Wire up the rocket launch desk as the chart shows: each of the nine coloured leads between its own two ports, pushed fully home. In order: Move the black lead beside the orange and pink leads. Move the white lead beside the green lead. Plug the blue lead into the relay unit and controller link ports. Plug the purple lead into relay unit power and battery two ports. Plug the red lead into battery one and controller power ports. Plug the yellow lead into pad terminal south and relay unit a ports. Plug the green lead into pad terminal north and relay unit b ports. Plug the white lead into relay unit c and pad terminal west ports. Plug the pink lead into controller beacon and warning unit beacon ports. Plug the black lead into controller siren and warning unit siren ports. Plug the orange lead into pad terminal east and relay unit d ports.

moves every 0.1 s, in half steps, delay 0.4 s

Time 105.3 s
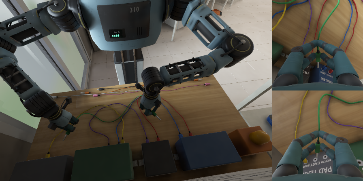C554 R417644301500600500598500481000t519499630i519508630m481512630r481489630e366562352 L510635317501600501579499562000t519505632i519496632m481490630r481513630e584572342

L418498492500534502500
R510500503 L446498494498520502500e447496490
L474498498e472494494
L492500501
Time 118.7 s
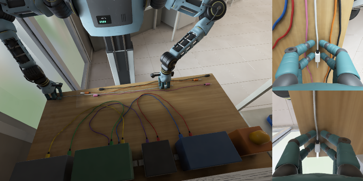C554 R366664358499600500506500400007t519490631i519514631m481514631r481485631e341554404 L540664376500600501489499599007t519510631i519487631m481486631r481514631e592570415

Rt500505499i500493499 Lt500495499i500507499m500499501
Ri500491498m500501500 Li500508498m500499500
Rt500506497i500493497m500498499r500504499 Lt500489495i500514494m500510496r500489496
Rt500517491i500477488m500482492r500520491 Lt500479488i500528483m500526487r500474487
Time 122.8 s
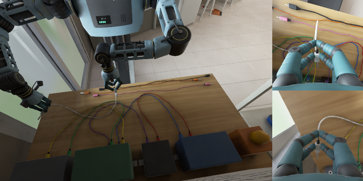C554 R371646328500600500600500490000t519498631i519508632m481512630r481489630e343558392 L462635354501600501595499530000t518502631i519492631m481487630r481510630e537574363

R504498504500498500500
R502498502 L502500500
hold
hold
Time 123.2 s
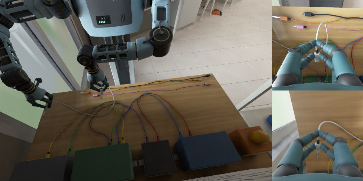C554 R370648335500600500599500512000t519499631i519508632m481512630r481489630e342556396 L447635352501600501599499514000t518502631i519492631m481487630r481510630e522574362

hold
hold
R502498504 L504498502
hold
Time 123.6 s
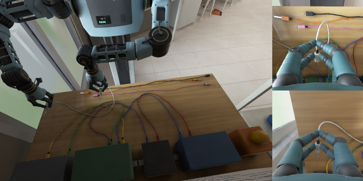C554 R370648335500600500599500513000t519498631i519508632m481512630r481489630e342556396 L446635352500600500599500513000t518502631i519492632m481487630r481510630e522574362

hold
R500498502
hold
hold
hold
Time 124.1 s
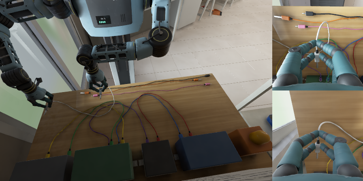C554 R370648335500600500599500513000t519498631i519508632m481512630r481489630e342556397 L446635352500600500599500513000t518502631i519492632m481487630r481510630e522574362

B505500500
B516500500
B528500500
B537500500
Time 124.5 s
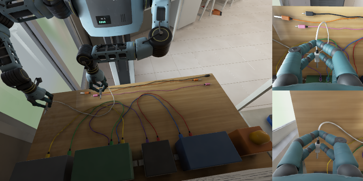C554 R370648335500600500599500513000t519498631i519508632m481512630r481489630e342556397 L446635352500600500599500514000t518502631i519492632m481487630r481510630e522574362

B545500501
B550500501
B551500500
B549500500
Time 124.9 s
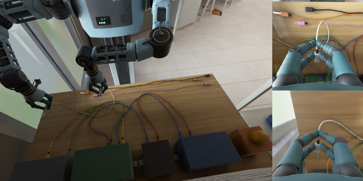C554 R370648330500600499599500513000t519498631i519508632m481512630r481489630e343556390 L447634347500600499599500513000t518501631i519492632m481487630r481510630e523574355

B544500500
B537500500
B527500500
B516500500
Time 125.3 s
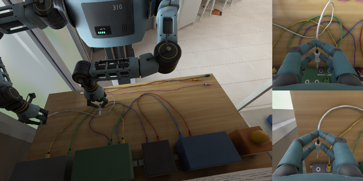C554 R374648308500600500599500513000t519498631i519508632m481512630r481489630e346556369 L450635324500600500599500514000t518501631i519492632m481487630r481510630e526574335

hold
hold
hold
hold
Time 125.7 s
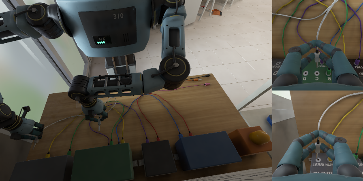C554 R376648293500600500599500513000t519498631i519508632m481512630r481489630e348556354 L452635309500600500599500514000t518501631i519492632m481487630r481510630e528574319

hold
hold
hold
L502498504
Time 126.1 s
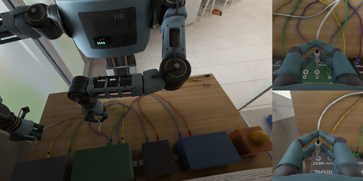C554 R376648291500600500599500513000t519498631i519508632m481512630r481489630e348556352 L452635308500600500599500514000t518501631i519492632m481487630r481510630e528574317

hold
hold
hold
R507504492 L505496482
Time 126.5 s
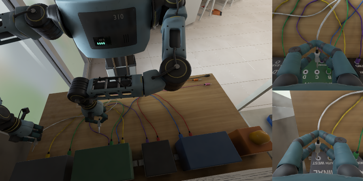C554 R376648290500600500599500513000t519498631i519508632m481512630r481489630e348556352 L452635307500600500599500514000t518501631i519492632m481487630r481510630e528574317

R509512485 L509498465
R510526477 L512514451
R508536475 L512536449
R508536479 L509542457
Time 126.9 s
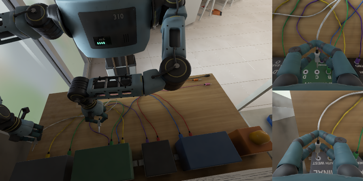C554 R376648291500600500599500513000t519498631i519508632m481512630r481489630e348556352 L452635307500600500599500514000t518501631i519492632m481487630r481510630e528574317

R505526482 L506536470
R503514490 L503520486
R502504498 L504508496
hold
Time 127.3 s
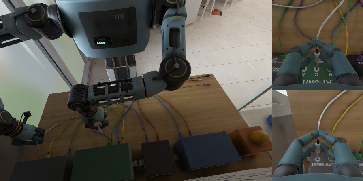C554 R377652287500600500599500513000t519498631i519508632m481512630r481489630e350559347 L454637299500600500599500514000t518501631i519492632m481487630r481510630e528574317

hold
hold
hold
hold
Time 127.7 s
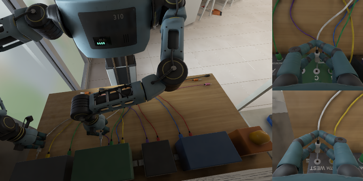C554 R377656284500600500599500513000t519498631i519508632m481512630r481489630e351561344 L454642295500600500599500514000t518501631i519492632m481487630r481510630e527576318

R500500494500492500500 L500500496500502500500
R499502486500486500500 L499500488500504500500
R500502480 L501500482
R502500480 L503500482
R503498484498498500500 L503500484
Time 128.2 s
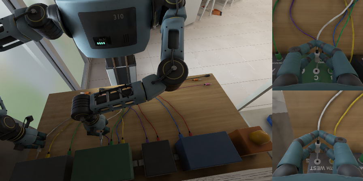C554 R377656284500600500599500513000t519498631i519508632m481512630r481489630e351561344 L454642295500600500599500514000t518501631i519492632m481487630r481510630e527576318

R503498486 L503498488
R505496484 L505496484
R506496478500500500500 L506496478
R506496474 L506498472
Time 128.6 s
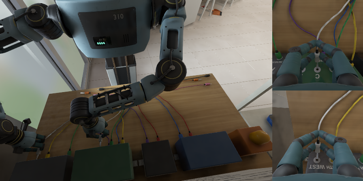C554 R377657281500600500598500520000t519499631i519508632m481512630r481489630e352563342 L454643292500600500599500512000t518501631i519492632m481487630r481510630e526576318

R506496472 L506500472
R507496466 L506500468498500500500
R506500468 L506500468
R507498466r500536475 L507500466m500536475
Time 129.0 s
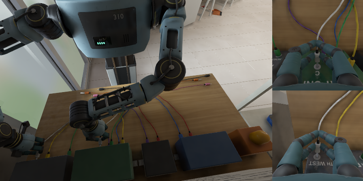C554 R378657277500600500598500520000t519499631i519508632m481512630r481489630e353564340 L455642288500600500599500512000t518501631i519492632m481487630r481510630e525575318

R507500464 L507502464
R506500470 L506502470
R505500482 L505500482
R503500490 L503502492
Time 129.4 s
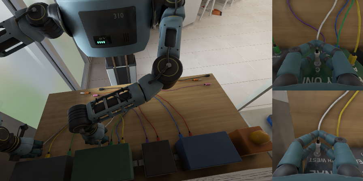C554 R378656275500600501598500520000t519499631i519508632m481512630r481489630e355565336 L455642285500600501599500512000t518501631i519492632m481487630r481511630e523575318

R502500500 L502502500
R502500502 L502502502
L502500502
L502500502
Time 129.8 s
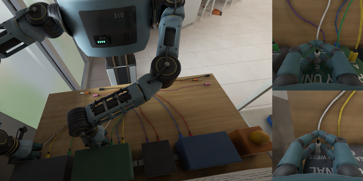C554 R378656272500600501598500520000t519499631i519508632m481512630r481489630e356566334 L455642283500600500599500512000t518501631i519492632m481487630r481511630e521575318

hold
hold
Rt499523484i500464473m500467478r500532478 L502500500t501477484i500535474m500533479r500467478
Rt499505494i500483488m500484491r500515491 L502500498t500495494i500516489m500516491r500485491
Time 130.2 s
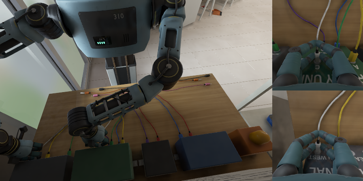C554 R378656272500600500598500520000t519499631i519508632m481512630r481489630e355565336 L455642283500600500599500512000t518501631i519492632m481487630r481511630e523575318

R502500498t499484500i500509498m500506500r500493500 Lt500516500i500491499m500494500r500508500
R502496498t500479500i500520500m500515501r500484501 L502496500t500521500i500480500m500486501r500516501
R502480506t500477501i500522501m500516501r500483501 L501476512t500522501m500484501r500518501e506486494
R500462520t500485501m500513501r500487501 L499454532i500485501m500487501r500513501e517480491
R496448552t500493500i500507500m500505500r500495500 L503446570m500495500r500505500e533482491
R492448580500502500500 L512454605500496500500m500499500e547490494
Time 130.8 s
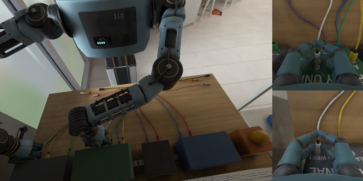C554 R378656272500600500598500520000t519496630i519507631m481513630r481488630e355565336 L455642283500600500599500512000t518503630i519493631m481487630r481511630e523575318

R496464596500516500500 L541476620500486500500
R505480595502532500500i500499500 L571496614502472500500
R514494579502548500500t500501500 L601510594502462500500
R517498564502556500500 L616516577504454498500
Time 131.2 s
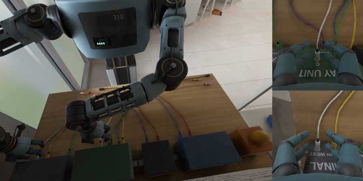C554 R378651275500600500598500520039t518473631i519528631m481528631r481472631e353562340 L455636288500600500599500512037t518527631i519474631m481472631r481528631e526572317

R518502554502562498500 L625518566504446498500
R516502549502562498500 L628518558504442498500
R514502547500562498500 L630518552502438498500e622502562
R515502543500562500500 L633518547502436498500
